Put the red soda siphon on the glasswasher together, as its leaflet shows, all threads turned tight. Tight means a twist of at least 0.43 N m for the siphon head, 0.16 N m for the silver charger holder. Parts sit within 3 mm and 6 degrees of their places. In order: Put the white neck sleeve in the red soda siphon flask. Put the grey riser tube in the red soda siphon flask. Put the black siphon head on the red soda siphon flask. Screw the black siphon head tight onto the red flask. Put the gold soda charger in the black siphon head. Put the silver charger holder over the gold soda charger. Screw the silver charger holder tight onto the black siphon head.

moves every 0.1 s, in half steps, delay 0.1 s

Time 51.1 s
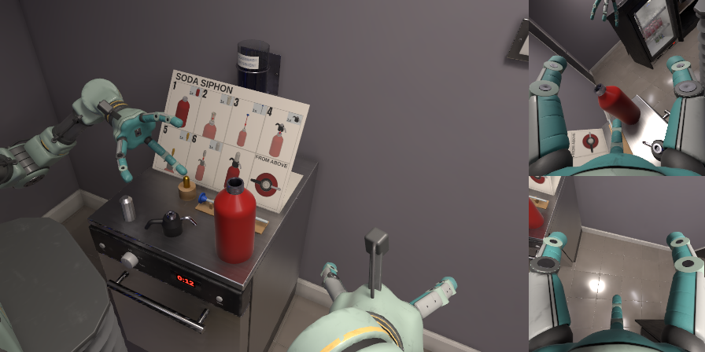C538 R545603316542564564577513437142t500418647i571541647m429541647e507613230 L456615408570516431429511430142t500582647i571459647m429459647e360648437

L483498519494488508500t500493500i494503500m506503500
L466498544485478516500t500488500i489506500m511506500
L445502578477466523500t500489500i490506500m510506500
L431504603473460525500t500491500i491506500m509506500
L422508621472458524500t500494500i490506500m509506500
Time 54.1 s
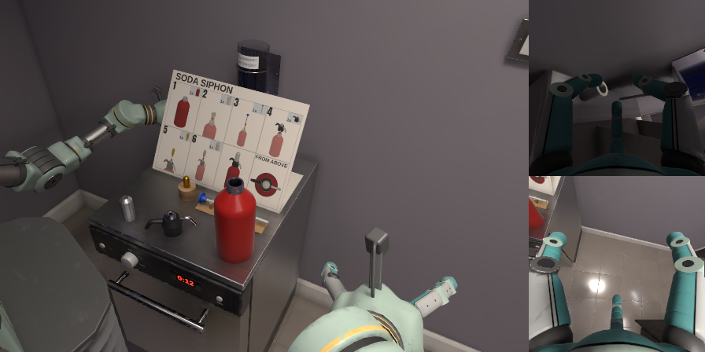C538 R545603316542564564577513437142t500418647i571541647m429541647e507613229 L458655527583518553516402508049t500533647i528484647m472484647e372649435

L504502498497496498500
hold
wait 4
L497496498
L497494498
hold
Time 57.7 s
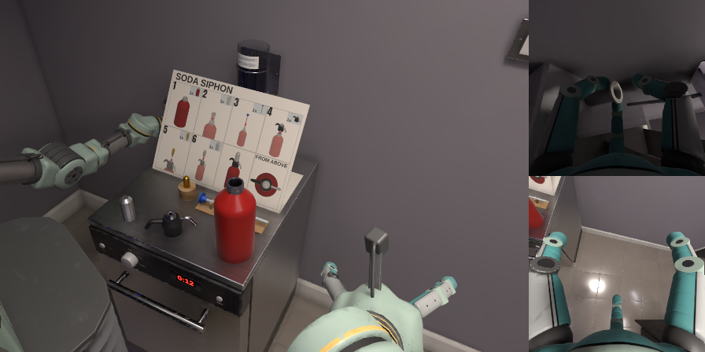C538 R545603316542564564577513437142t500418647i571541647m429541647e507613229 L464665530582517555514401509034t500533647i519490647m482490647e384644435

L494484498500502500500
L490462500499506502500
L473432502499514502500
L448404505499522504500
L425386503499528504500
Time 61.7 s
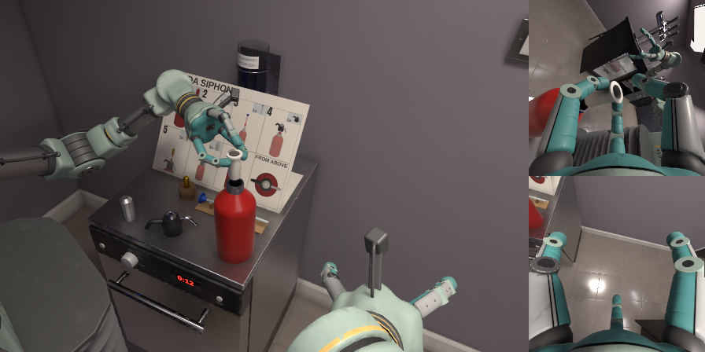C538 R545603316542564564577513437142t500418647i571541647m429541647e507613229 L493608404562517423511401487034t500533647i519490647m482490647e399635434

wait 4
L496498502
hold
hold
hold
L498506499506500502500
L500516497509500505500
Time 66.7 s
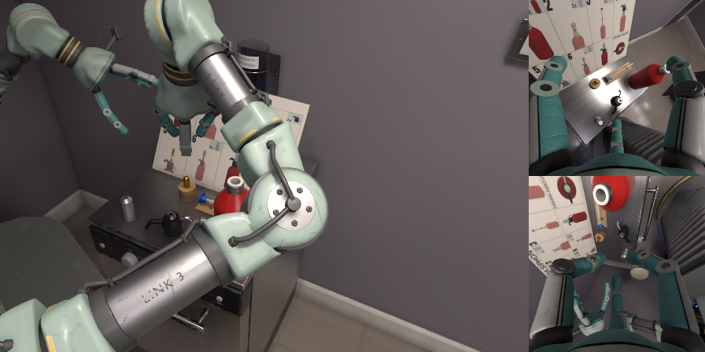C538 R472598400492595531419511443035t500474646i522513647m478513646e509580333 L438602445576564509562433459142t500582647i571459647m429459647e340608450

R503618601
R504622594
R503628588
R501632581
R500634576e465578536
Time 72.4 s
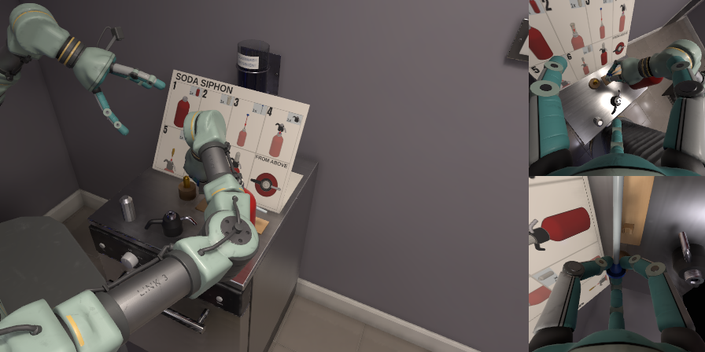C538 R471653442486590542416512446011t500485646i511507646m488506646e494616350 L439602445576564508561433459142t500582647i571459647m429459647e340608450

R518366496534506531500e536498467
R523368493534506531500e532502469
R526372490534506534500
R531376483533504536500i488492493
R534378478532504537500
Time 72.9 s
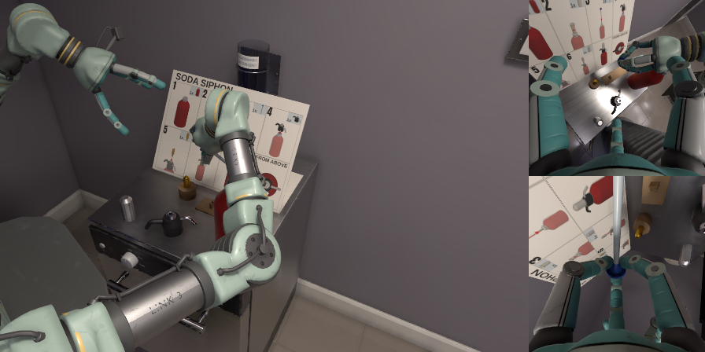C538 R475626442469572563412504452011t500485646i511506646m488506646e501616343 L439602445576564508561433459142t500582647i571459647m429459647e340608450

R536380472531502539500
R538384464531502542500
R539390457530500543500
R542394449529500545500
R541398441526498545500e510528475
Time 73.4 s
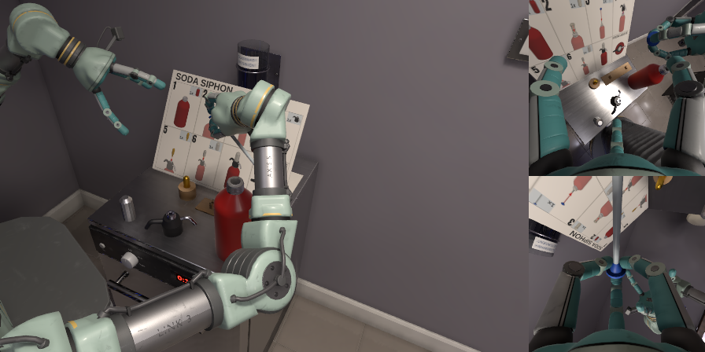C538 R482604436454548575412490453011t500485646i511506646m488506646e506618337 L439602445576564508561433459142t500582647i571459647m429459647e340608450

R541404433525498547500
R539410424523496548500
R538418415523496548500
R534426407522496550500
R531434400524494551500
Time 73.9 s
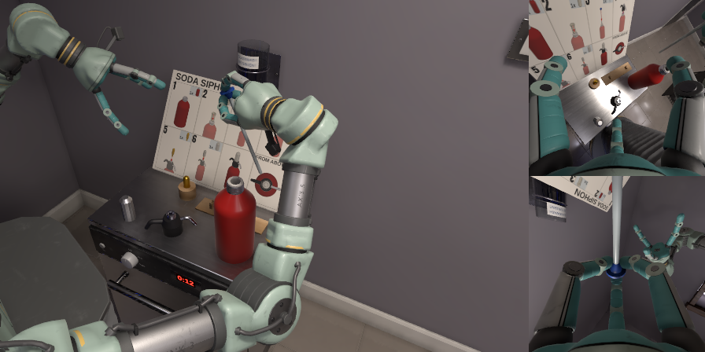C538 R490582420441513580421468447011t500485646i511506646m488506646e508627329 L439602445576564508561433459142t500582647i571459647m429459647e340608450

R525448406522494550500
R519462416519494545500
R512478436515494537500
R506490459512494527500
R503498477507496518500
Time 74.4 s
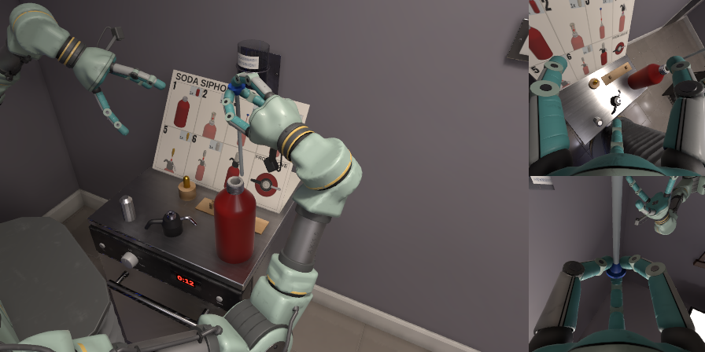C538 R494574404439484578436453440011t500485646i511506646m488506646e505639324 L439602445576564508561433459142t500582647i571459647m429459647e340608450

R500500490504498511500
R499500494
hold
hold
R498508496503500500500t500510495i488492493m513494493
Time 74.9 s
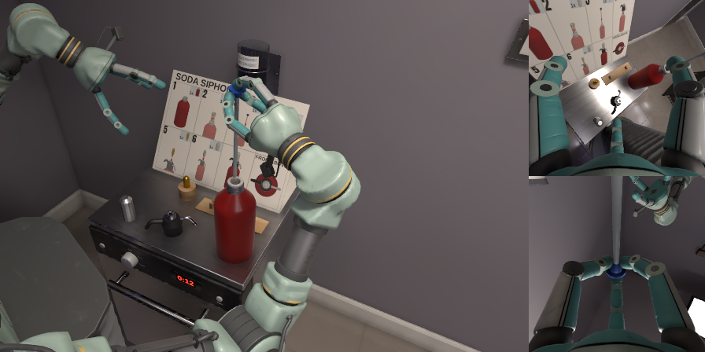C538 R494575403439480577439451438011t500485646i511506646m488506646e503641324 L439602445576564508561433459142t500582647i571459647m429459647e340608450

R496518495e489516501
R496530495e486522499
R498538496501500498500
R497558498
R498578496
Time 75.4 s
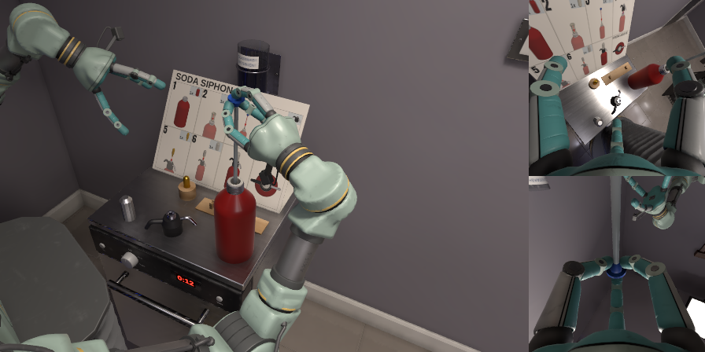C538 R494580403439479576438452438011t500485646i511506646m488507646e501645324 L439602445576564508561433459142t500582647i571459647m429459647e340608450

R498598496
R500608497
R500612497e464556468
R500612497e465552470
R500604497e468544473
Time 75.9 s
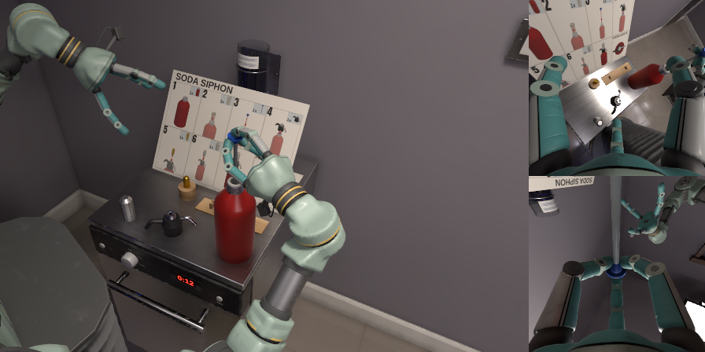C538 R494604403439479576438452438011t500485646i511506646m488507646e493659316 L439602445576564508561433459142t500582647i571459647m429459647e340608450

R500594497e473536476
R500570497
R500548497
R500530497
R500522497
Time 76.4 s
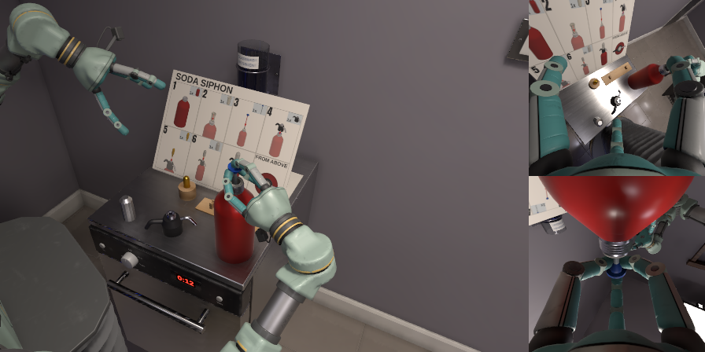C538 R494618403439479576438452437011t500485646i511506646m488507646e489664312 L439602445576564508561433459142t500582647i571459647m429459647e340608450

hold
R498506496
hold
R500498497
hold
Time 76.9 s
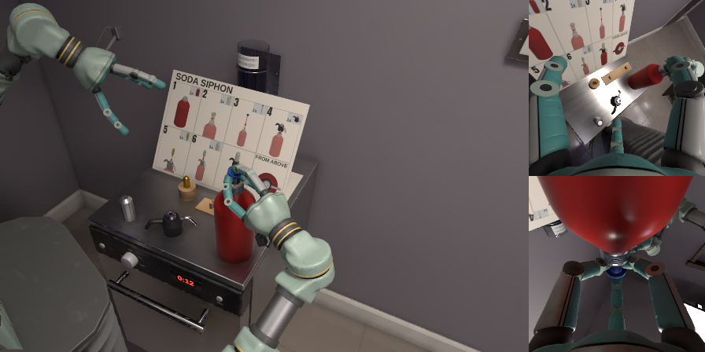C538 R494621403439479576438452438011t500485646i511506646m488507646e488665311 L439602445576564508561433459142t500582647i571459647m429459647e340608450

hold
R500496497t500505498i494496497m507496497 L505506491491494505500t500492500i493504500m507504500
Rt500501500i499500500m501500500 L509518482480488513500t500488500i490506500m510506500
Rt500498500i501501500m499501500 L516536469470482520500t500489500i491505500m509505500
R500494497t500497500i502501500m498501500 L522550459462476526500t500492499i491505499m509505499
Rt500496499i503501499m497502499 L528564451460472532500t500494500i491505500m509505500
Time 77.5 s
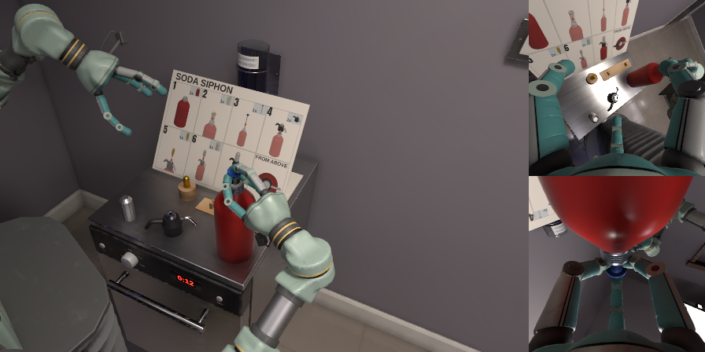C538 R494621403439479576438452438015t500484646i513507647m487508647e488665311 L440606442571571506569433471123t500569647i560465647m439465647e346607451

Rt500492500i508505500m493504500 L530570448462468533500t500495500i491505500m509505500
R500498497t500485500i515509500m486508500 L529574446465468536500t500494500i490506500m510506500
Rt500478500i520512500m480511500 L529576446468466536500t500493500i490506500m509505500
Rt500475500i523513500m477513500 L529578449472464536500t500492500i490506500m509505500e586518496
R502496494t500474500i524514500m476514500 L529580452476462537500t500492500i490506500m510506500e586520493
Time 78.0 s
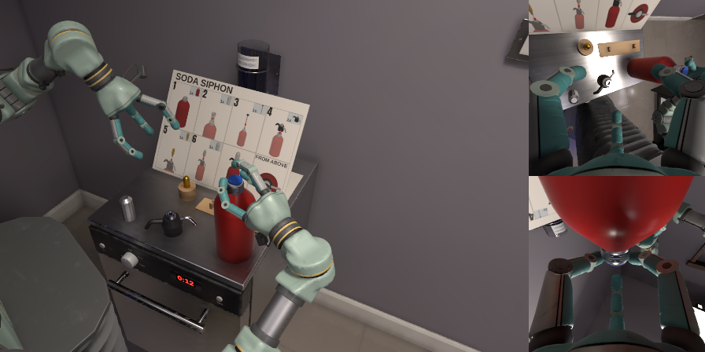C538 R494620403439479576438452438054t500463646i530517647m470517646e488665311 L446622432550586498586450506094t500559647i546474647m454473647e362609452

R512486481497502498500t500474500i524514500m476514500 L528582454482462539500t500492500i490506500m510506500e589518490
R527474465494506495500t500473500i524514500m476514500 L526582457485462539500t500492500i496503500m505503500
R542468452483514489500t500479501i522513500m477513500 L525582458489460540500t500492500i496502500m505503500
R552470446475522483500i515509499 L523582460492460540500t500489500e579506483
R556478447467528480500t500493500i507504499 L521580466496460538500t500497500i493504499m506504499e575500482
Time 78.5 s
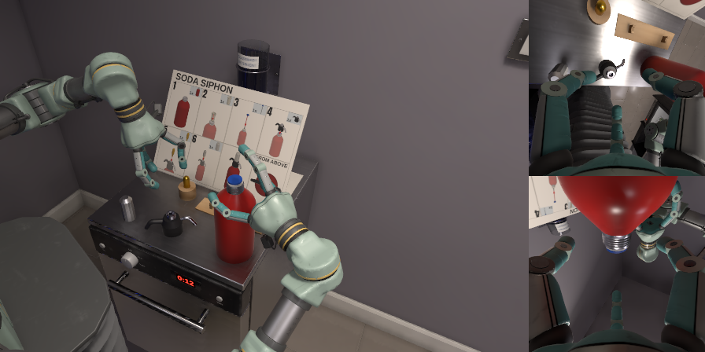C538 R499617398442486580434451443139t500423647i567539648m433539647e494662305 L451641423525597497591478536070t500546647i536479647m464479647e380613449

R559486450464532478500t500495499 L518576473499462534500t500498500i498501500m501501500e562490485
R561494454464532478500t500498499 L512564481501468528500t500497499i497502499m503502499e548498487
R561498456464532478500 L507550488501476521500t500491499i493504498m508504498
R562502459464532478500 L502532494502484514500t500499500i500500499m501500500
R561504461464532478500 L500520497t500500501i504498501m497498501e518500493
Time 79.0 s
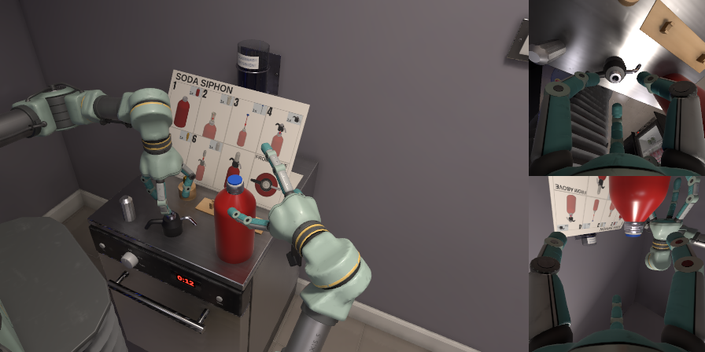C538 R512617388462516591416452473142t500418647i571541647m429541647e506653291 L454655418503600500582498557053t500537646i529483645m471483646e390612446

R559508462464532478500 L498512499502496504500e506494499
R559512462463532479500 L498506499500496503500i503498501e504488501
R559514462465532480500 Le503496500
R561516464465532480500
R561518464465532480500
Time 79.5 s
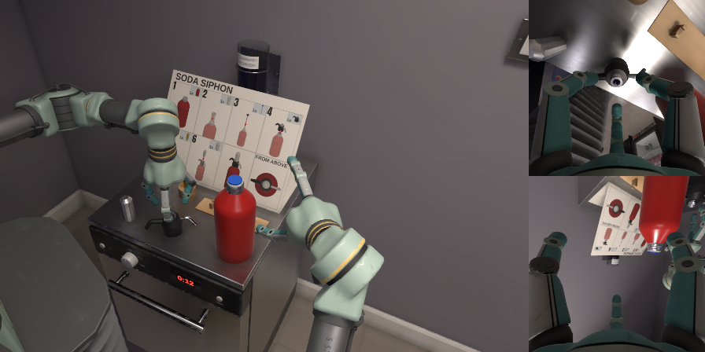C538 R526620380487544589407463505142t500418647i571541647m429541647e514642280 L454658418499600500580500560061t500539647i533481647m467481647e391611446

R558518464465532480500e526448480
R549514469469526484500
R538508477477520487500
R524502486485512493500
hold
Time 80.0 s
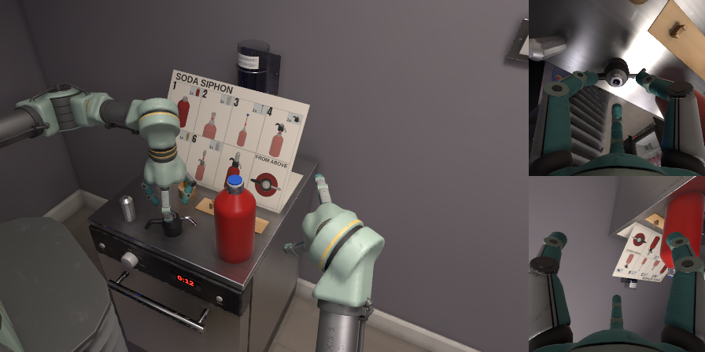C538 R538624373510562578407478530142t500418647i571541647m429541647e519633276 L454658418499600500580500560061t500539647i534481647m467481647e391611446

hold
hold
hold
hold
hold
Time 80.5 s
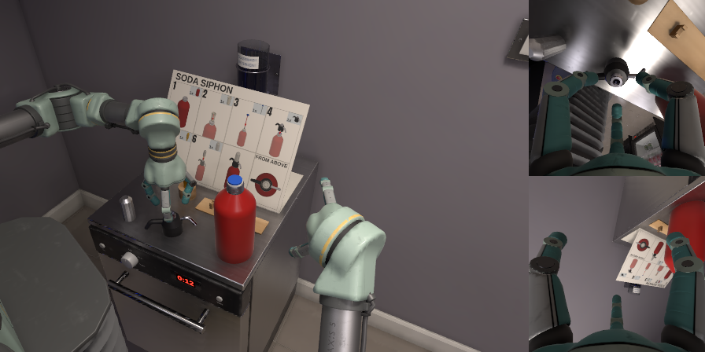C538 R539625373511564576408479532142t500418647i571541647m429541647e519632276 L454658418499600500580500560061t500539647i534481647m467481647e391611446

R494498501 L496498502
R493498502
hold
hold
hold
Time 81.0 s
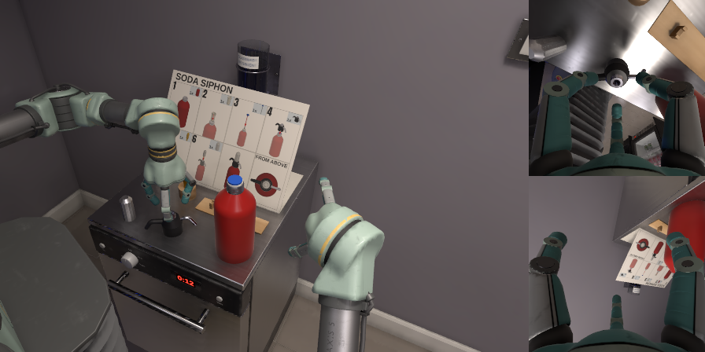C538 R539625373511564576408479532142t500418647i571541647m429541647e519632276 L454658418499600500580500560061t500539647i534481647m467481647e391611446

hold
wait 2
L496518499500502497500
L496540499500504497500
L496560499
L497564500
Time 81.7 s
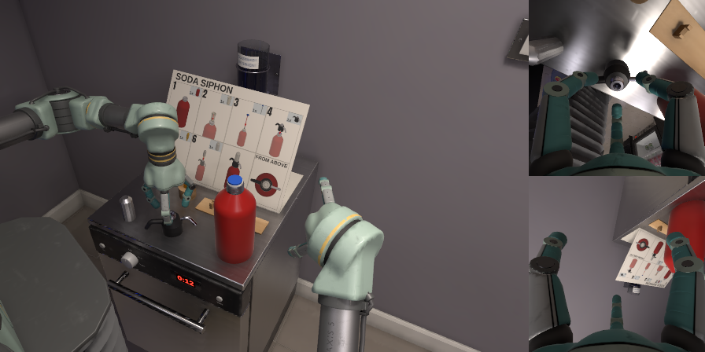C538 R539625373511564576408479532142t500418647i571541647m429541647e519632276 L453663418500600500581500559061t500539647i534481647m467481647e389615446

L498556499
L498544499
L497526498
hold
hold
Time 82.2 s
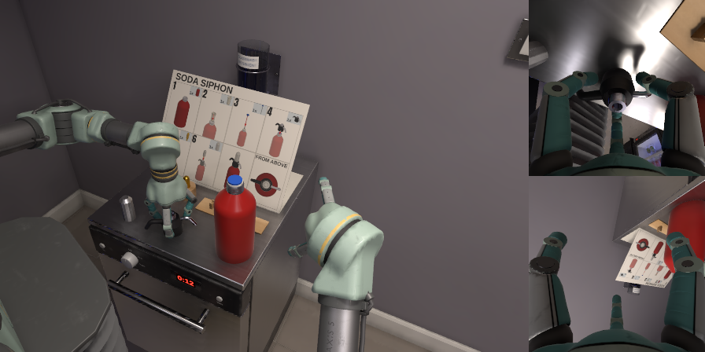C538 R539625373511564576408479532142t500418647i571541647m429541647e519632276 L453672418500600500581500559061t500539647i534481647m467481647e388620445

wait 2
Lt500494500i496503500m505503500
hold
Lt500494500i495503500m505503500
Lt500494500i495502500m505503500
Lt500499500i495502500m505503500
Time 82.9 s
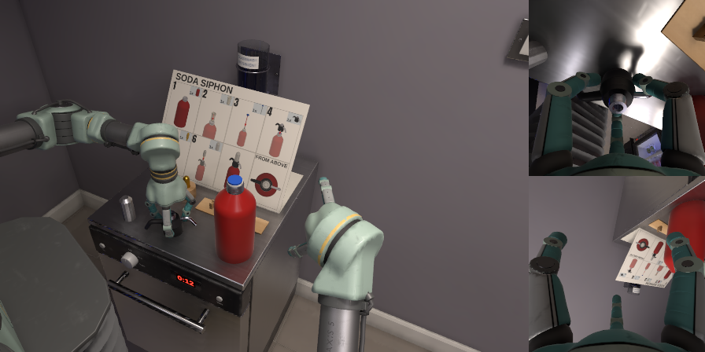C538 R539625373511564576408479532142t500418647i571541647m429541647e519632276 L453672418501600500581499559051t500534647i530483647m471483647e388620445

Lt500500499i498501500m501500499
Lt500488496i488507496m513508495
Lt500478492i477514489m524514488
Lt500471487i468518481m533519481
Lt500473488
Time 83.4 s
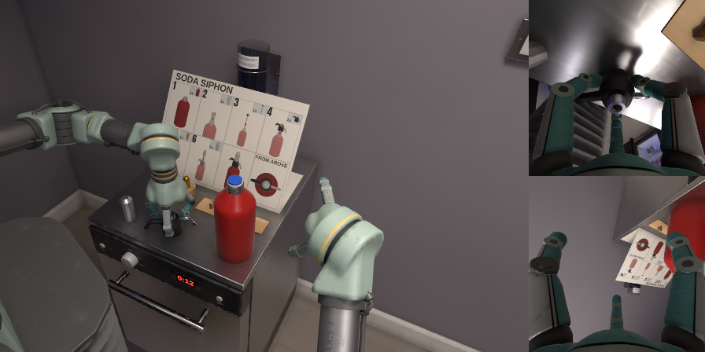C538 R539625373511564576408479532142t500418647i571541647m429541647e519632276 L453673418500600500581500559045t500530646i526485646m474484646e388621445

R496500502501504508500 L500484500500494500500m531520481
R493506502506508525500 L500462500499484502500
R487518507511516549500 L504432498499466504500
R479530511515520569500 L508408493501444506500e530438503
R473538515514524584500 L511392489501426508500e541428499
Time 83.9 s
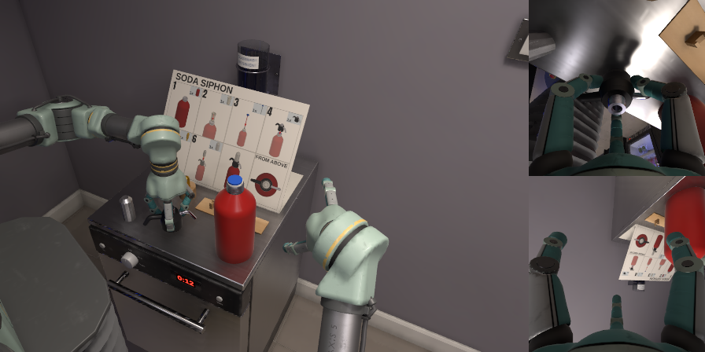C538 R537627374503562579417457537142t500418647i571541647m429541647e517637278 L454664418499600500570501572044t500530646i526484646m474484646e391615445

R470542520512524590500 L514384485501416508500e542412497
R467544520509522593500 L516386479501412508500e545412491
R466544522504522594500 L520388475504410508500e549412485
R464544523500520596500e474538530 L524394473505408506500e547418481
R463546525495516595500e461552548 L530398470506408505500e550422475
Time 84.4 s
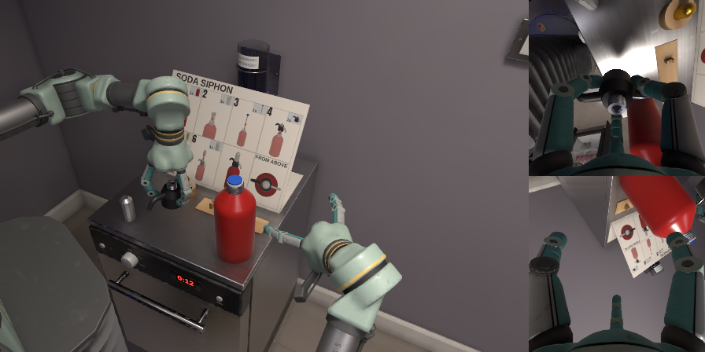C538 R530637379478550583470415543142t500418647i571541647m429541647e509650286 L458641414493600499514502599044t500530646i526484646m474484646e400597443

R463544525492514595500e458548554 L538402471506408502500e548420471
R462544526490512595500e454548560 L546406470507408500500e552428465
R462542526485510595500e460536552 L555414472506408499500e556434457
R461542528482506592500 L566420470507408498500e562440449
R461542528479502593500 L579428473506410495500e565442442
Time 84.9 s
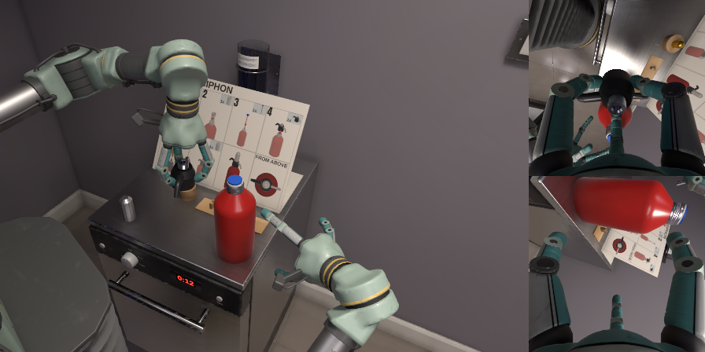C538 R522646384455533583534420550142t500418647i571541647m429541647e500659296 L469622408493600499449497586044t500530646i526484646m474484646e411582436

R460542529476500593500 L592436475506410492500e568448434
R457540530475496592500 L597448482505416491500
R456538531470492591500 L594462489505426491500
R457534533471490584500 L578478494503444492500
R461526531471488574500 L555492497502464494500
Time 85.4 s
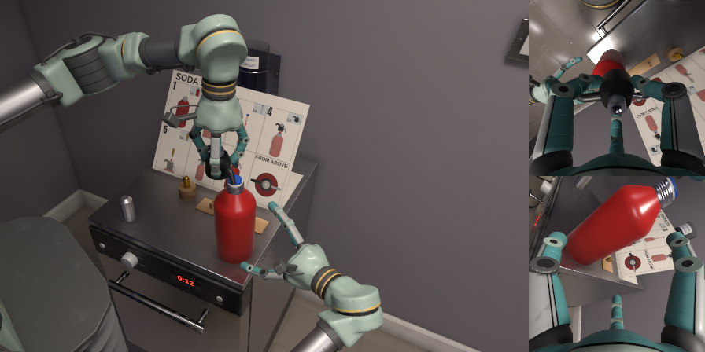C538 R513654391437512577571469563142t500418647i571541647m429541647e494662306 L488613404498600500410498544044t500530646i526484646m474484646e424574422

R468518526478490559500 L534500498501480496500
R475508519484492541500 L516504499
R483502512489494524500 L506502499501498498500
R490498507493496512500
hold
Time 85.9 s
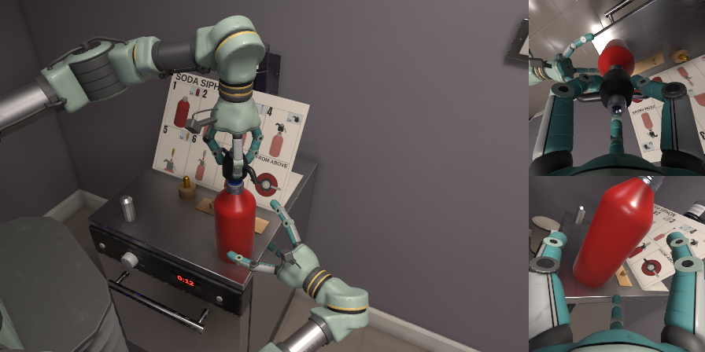C538 R509657395431501572572499569142t500418647i571541647m429541647e492662311 L493613404499600500407499536044t500530646i526484646m474484646e428574419

L497498500i470519482m531521481
R497498500500500500500
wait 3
L496496499
hold
hold
L494496498
hold
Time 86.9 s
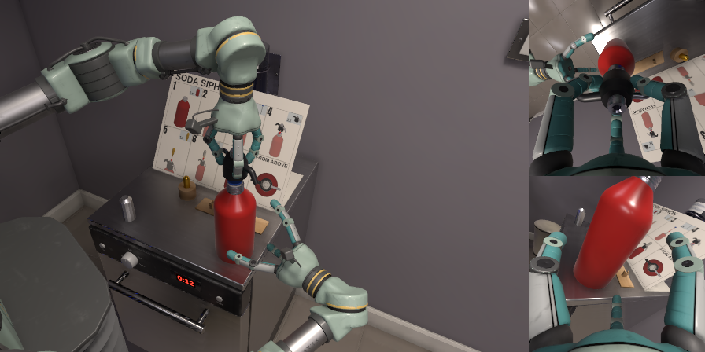C538 R509657395430500572572500570142t500418647i571541647m429541647e492662311 L494613404499600501407499536044t500530646i526485646m474484646e428574419

L496496499
hold
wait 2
R477496520 L496496499
R457496540
R440496558e459512547
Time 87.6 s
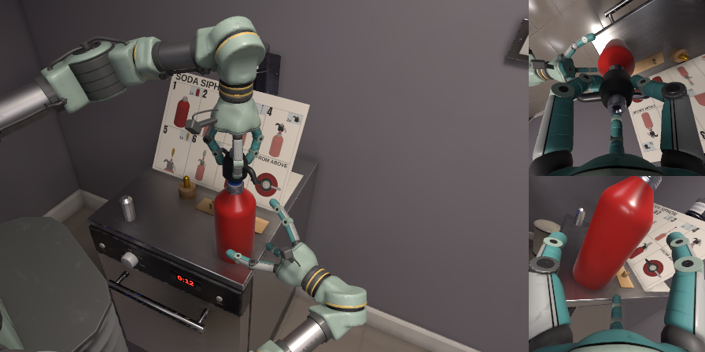C538 R506657398430500572572500570142t500418647i571541647m429541647e491662313 L493613404499600501407499536044t500530646i526485646m474484646e428574419

R437496562
R444496556
R455496541
R472496524
hold
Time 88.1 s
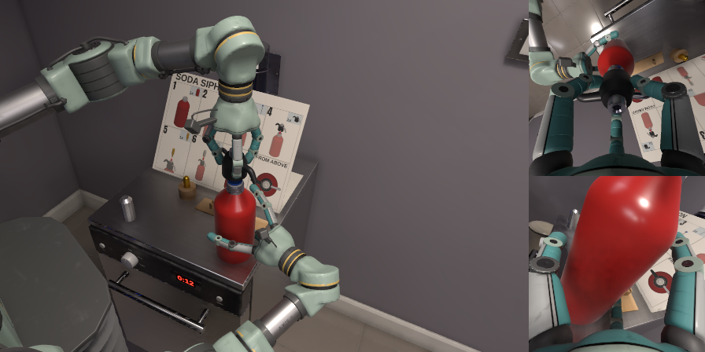C538 R496657408430500572572500570142t500418647i571541647m429541647e484664320 L493613404500600500407499536044t500530646i526485646m474484646e428574419

hold
R497496500
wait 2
Rt500509500i493496500m507496500
Rt500512500i490494500m511494500
Rt500511499i491495499
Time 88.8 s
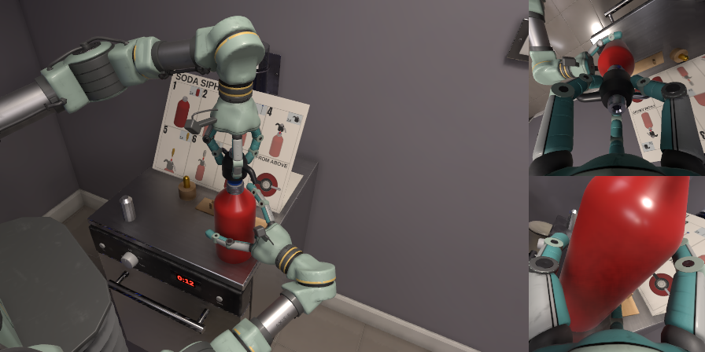C538 R495657408430500572572500570132t500426647i564537647m436537648e483665321 L493613404500600500407499536044t500530646i526485646m474484646e428574419

Rt500508500i491495499m508496499
Rt500506500i491494500m509495500
Rt500494500i490493500m509494499
Ri490493500m510493500 Lm531522481
Rt500504501i494495501m505496501
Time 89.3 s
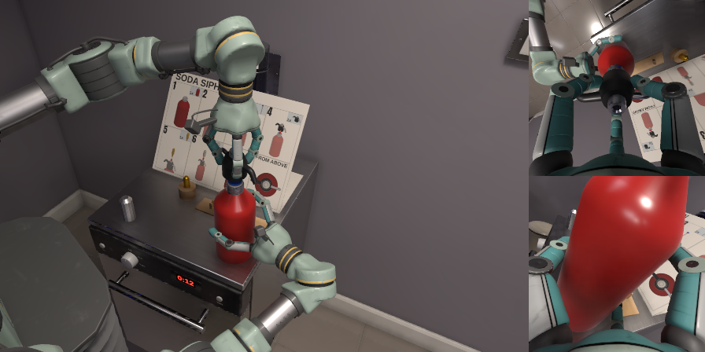C538 R495657409430500572572500570115t500425646i552531646m448531646e483665321 L493613404500600500407499536044t500530646i526485646m473484646e428574419

Rt500520503i483489501m517489501
Rt500532502i470481497m529482497
Rt500533501i468478494m532479495
hold
Rt500528501i486481496m514481496
